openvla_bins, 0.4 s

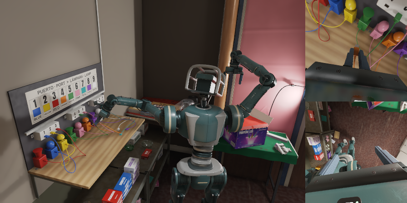R 596 -141 1554, 0 94 35, 100 -1 3, 110. L -399 150 1468, -59 77 25, -6 -35 94, 16. Base. Camera 827, 0 -94 -35

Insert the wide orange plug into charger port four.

128 128 128 128 128 128 255 76 101 138 128 178 147 0 128 128 128
